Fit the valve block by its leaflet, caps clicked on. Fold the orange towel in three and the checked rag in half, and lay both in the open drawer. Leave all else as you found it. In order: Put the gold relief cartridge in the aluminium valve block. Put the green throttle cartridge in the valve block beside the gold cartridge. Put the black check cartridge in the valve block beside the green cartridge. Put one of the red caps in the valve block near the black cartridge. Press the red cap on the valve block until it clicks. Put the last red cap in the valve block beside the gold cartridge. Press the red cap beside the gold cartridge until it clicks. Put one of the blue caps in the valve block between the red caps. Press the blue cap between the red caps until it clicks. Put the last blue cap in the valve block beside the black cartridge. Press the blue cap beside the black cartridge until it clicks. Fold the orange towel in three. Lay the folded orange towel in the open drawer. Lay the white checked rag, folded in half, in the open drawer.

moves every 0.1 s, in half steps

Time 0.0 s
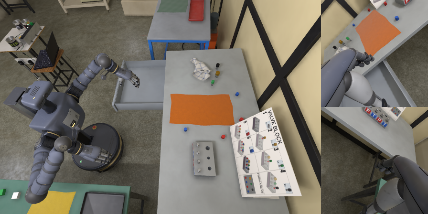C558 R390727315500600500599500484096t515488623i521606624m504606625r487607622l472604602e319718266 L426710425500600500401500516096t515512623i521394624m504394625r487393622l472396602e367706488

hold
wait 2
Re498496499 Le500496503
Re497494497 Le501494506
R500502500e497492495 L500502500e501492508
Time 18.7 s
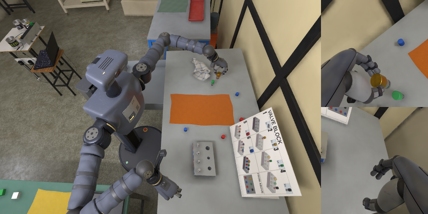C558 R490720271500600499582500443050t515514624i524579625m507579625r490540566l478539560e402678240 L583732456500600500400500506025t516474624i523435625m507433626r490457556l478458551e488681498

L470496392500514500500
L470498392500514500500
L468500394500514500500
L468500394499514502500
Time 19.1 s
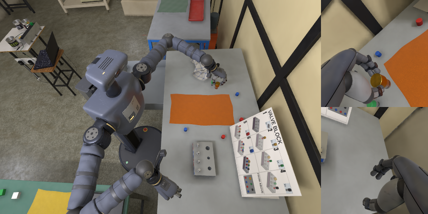C558 R490720271500600499582500443050t515514624i524579625m507579625r490540566l478539560e402678240 L577732435500600500401500515025t516474624i523435625m507433626r490457556l478458551e494682495

L470500392499516502500
Re499500502 L470500392500516500500e548500467
L468500394500514500500e553498464
L468496394498514499500e554498456
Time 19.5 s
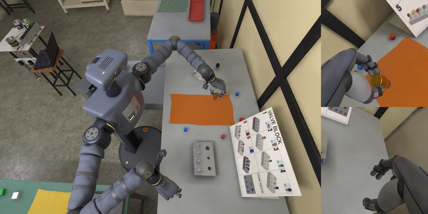C558 R490720271500600499582500443050t515514624i524579625m507579625r490540566l478539560e402678240 L570733409500600500404500527025t516474624i523435625m507433626r490457556l478458551e505682488

L468498394500514500500e556502450
L468500394499514502500e557502443
L468500394499516502500t499490498m499507497e556500438
L468498394500516500500
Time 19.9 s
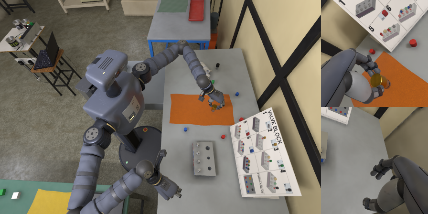C558 R490720271500600499582500443050t515514624i524579625m507579625r490540566l478539560e402678240 L563733386500600500408500538025t515474624i523435625m506433625r490457556l478458551e517683476

L468498394500514500500
L470500395500514500500
L471498393498514499500
L468498394498514499500e541498409
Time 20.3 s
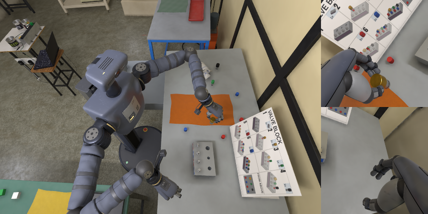C558 R490720271500600499582500443050t515514624i524579625m507579625r490540566l478539560e402678240 L557733363500600500412500547025t515474624i523435625m506434625r490457556l478458551e528684459

L468498394500514500500e535496410
L468498394500514500500e529498408
L468500394500516500500e523500403
L470506401498514499500e515508409
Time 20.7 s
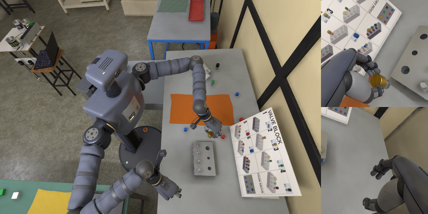C558 R490720271500600499582500443050t515514624i524579625m507579625r490540566l478539560e402678240 L551733343500600500417500556025t515474624i523435625m506434625r490457556l478458551e534683438

L474514409498512499500e509512417
L479528431500510500500e504516436
L488546467e499526466
L496544492e499520492
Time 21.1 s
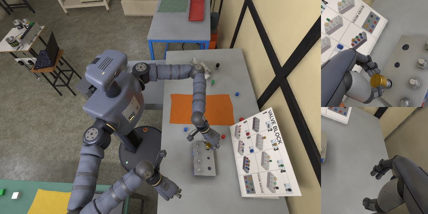C558 R490720271500600500582500443050t515514624i524579625m507579625r490540566l478539560e402678240 L546741328500600501421499561025t515474624i523435625m506434625r490457556l478458551e536687424

L499522502
hold
L499502502
hold
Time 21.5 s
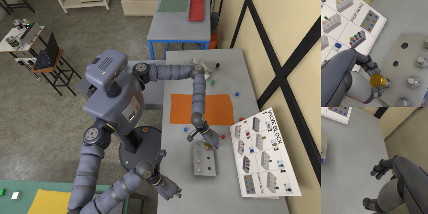C558 R490720271500600499582500443050t515514624i524579625m507579625r490540566l478539560e402678240 L546742328500600500421500561025t515474624i523435625m506433625r490457556l478458551e536688424

L506504499
L511510499
L513516497
L508522499
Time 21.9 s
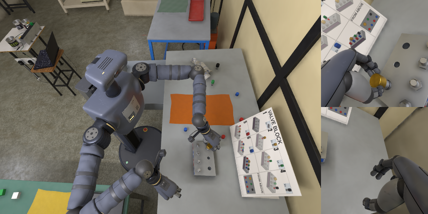C558 R489720271500600499582499443050t515514624i524579625m507579625r490540566l478539560e402678240 L548744327500600500421500561025t514474624i523436625m506434625r490457556l478458551e535689423

L504522501500500500500
Lt501489497
L502510501
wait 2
L502500501
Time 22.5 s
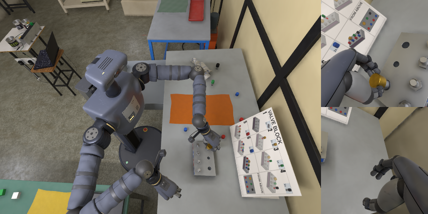C558 R489720271500600499582500443050t515514624i524579625m507579625r490540566l478539560e402678240 L548745327500600500421500561025t514475624i523436625m506434625r490457556l478458551e535690424

L502492501
L503492500
L502492501
hold
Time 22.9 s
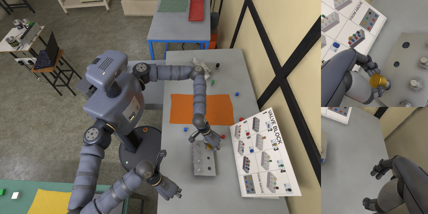C558 R490720271500600499582500443050t515514624i524579625m507579625r490540566l478539560e402678240 L548745327500600500421500561025t515475624i523436625m506434625r490457556l478458551e535690424

hold
L501492498
L503490500
L503498500
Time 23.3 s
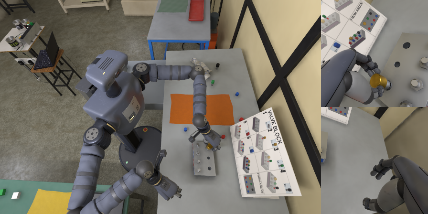C558 R490720271500600499582500443050t515514624i524579625m507579625r490540566l478539560e402678240 L549744327500600500421500561025t515475624i523436625m506434625r490457556l478458551e535690424

L500506500
L499508502
hold
hold
L500498500
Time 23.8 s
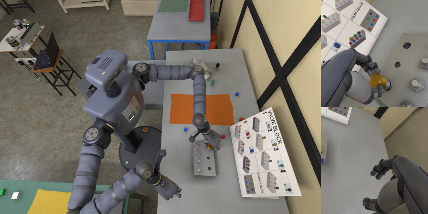C558 R489720271500600499582500443050t515514624i524579625m507579625r490540566l478539560e402678240 L549744327500600500421500561025t515475624i523436625m506434625r490457556l478458551e535690424

L500490500
L500488500
hold
hold
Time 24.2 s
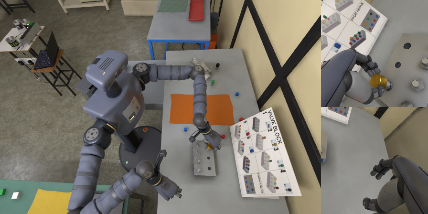C558 R490720271500600499582500443050t515514624i524579625m507579625r490540566l478539560e402678240 L549744327500600500421500561025t515475624i523435625m506434625r490457556l478458551e535690424

hold
L493498502499500492500
L489504504497500485500
L490508502497500487500
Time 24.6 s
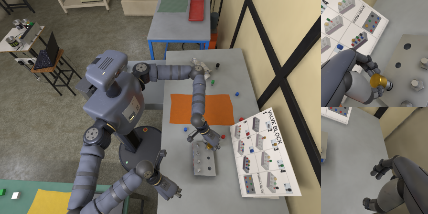C558 R490720271500600499582500443050t515514624i524579625m507579625r490540566l478539560e402678240 L548743327504600499421504561025t515475624i523435625m506434625r490457556l478458551e535690424

L494510501499500494500
L497514500500500497500
L499518502
hold
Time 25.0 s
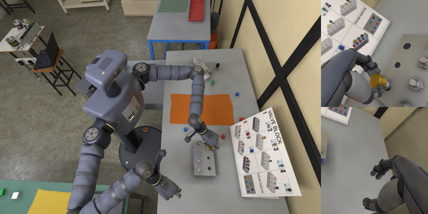C558 R489720271500600499582500443050t515514624i524579625m507579625r490540566l478539560e402678240 L548744327509600498421509561025t515474624i523435625m506434625r490457556l478458551e535691424

hold
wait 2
Lt502481496i499508498m500510497r499500501
L500512503t503470490i498513495m500515494
L500522503t503468488i498515495m500516493e500500497
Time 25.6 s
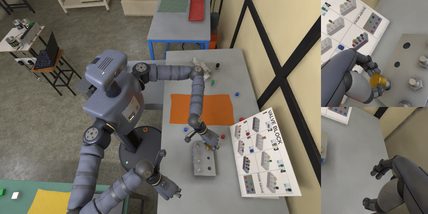C558 R489720271500600499582500443050t515514624i524579625m507579625r490540566l478539560e402678240 L547745327509600498421509561024t515473624i523436625m506434625r490457557l478458551e535691424

L500534503t503468488m500517493r500500499e498510499
L500544503e497520497
L502550504t504468488
L505554504
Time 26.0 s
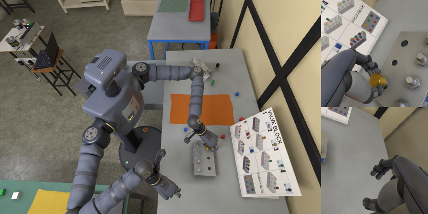C558 R489720271500600499582499443050t515514624i524579625m507579625r490540566l478539560e402678240 L547748327510599497422510561023t515473624i524436625m507434625r490457556l478459551e535692424

L506552505
L505544504
hold
hold
L506532505
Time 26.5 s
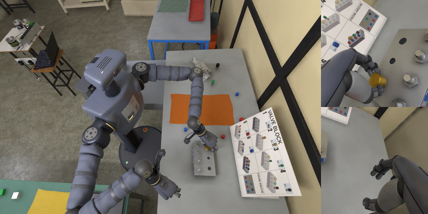C558 R489720271500600499582499443050t515514624i524579625m507579625r490540566l478539560e402678240 L547751327510599497422510561023t515473624i524436625m507434624r490457556l478459551e535694424

Lt504462484i497517494m499519493
Lt505459481i497519493m499520491
Lt505458480m499521491
L506536505
L506538505
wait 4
L506544505
L506548505
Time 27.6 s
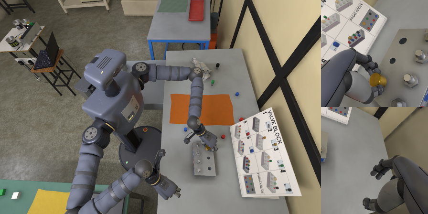C558 R489720271500600499582499443050t515514624i524579625m507579625r490540566l478539560e402678240 L547751328510599496422510561023t515473624i524437625m508434624r490457556l478459551e535694424

L506548505
hold
hold
L505536504
L504524501
